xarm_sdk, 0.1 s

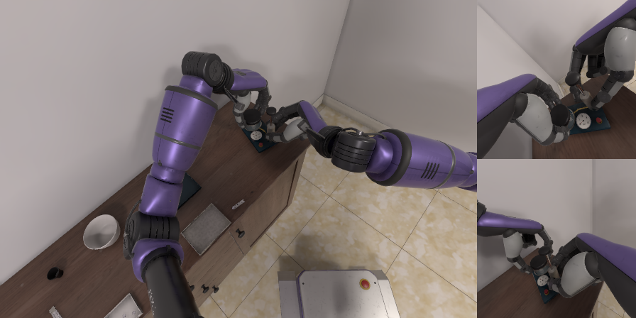R 770 288 75, 25 70 -67, 94 -34 0, 23, tips 26 56 217, 42 104 219, 11 106 219, -18 75 98, -39 73 89. L 857 363 69, 0 1 -100, -73 69 1, 69, tips 28 -30 218, 42 -125 219, 11 -125 219, -18 -72 102, -38 -72 92. Camera 251 346 747, 51 9 -85, -1 -99 -11
right.set_servo_cartesian([770.1, 288.3, 75.2, -180.0, -48.2, 70.1])
right.set_gripper_position(114)
right.move_thumb(25.8, 55.8, 216.9)
right.move_index(42.0, 103.6, 219.3)
right.move_middle(10.7, 105.6, 219.0)
right.move_ring(-17.9, 75.5, 98.0)
right.move_little(-38.8, 73.0, 88.7)
left.set_servo_cartesian([857.3, 362.9, 69.0, 179.4, 0.6, -133.3])
left.set_gripper_position(349)
left.move_thumb(27.6, -30.1, 217.7)
left.move_index(41.6, -125.3, 219.0)
left.move_middle(11.3, -125.2, 218.9)
left.move_ring(-17.5, -71.6, 101.5)
left.move_little(-37.7, -71.8, 91.5)

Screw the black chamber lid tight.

right.set_servo_cartesian([771.2, 286.9, 75.2, -179.9, -48.2, 70.0])
right.set_gripper_position(38)
right.move_thumb(26.2, 66.9, 213.9)
right.move_index(41.3, 100.3, 218.3)
right.move_middle(10.2, 99.6, 216.2)
right.move_ring(-18.2, 76.0, 97.7)
right.move_little(-37.7, 72.4, 89.2)
left.set_servo_cartesian([857.8, 363.5, 70.0, 179.8, 0.0, -150.8])
left.set_gripper_position(275)
left.move_thumb(27.6, -54.7, 213.5)
left.move_index(40.2, -113.9, 217.1)
left.move_middle(10.8, -114.0, 216.0)
left.move_ring(-17.9, -72.3, 98.8)
left.move_little(-37.4, -72.3, 89.3)
